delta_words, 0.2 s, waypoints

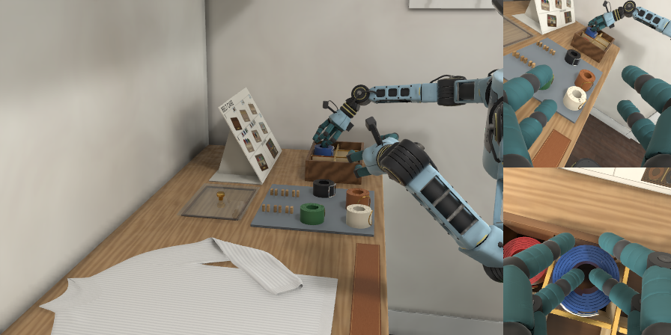R 250 519 1948, -65 76 -2, -6 -2 100, 20, tips 19 -18 131, 19 18 131, -19 10 129, -19 -11 129. L 269 349 1201, -7 20 98, 90 -41 15, 59, tips 19 38 131, 19 -38 131, -19 -38 131, -19 38 131. Base. Camera 629, 0 30 95, 100 0 0

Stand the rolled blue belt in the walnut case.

R right 1 down 28 tipaway 0i500500500m500552501r500450501 L right 0 tipaway 0 open 1t500500500i500500500m500500500r500501500 B500500500
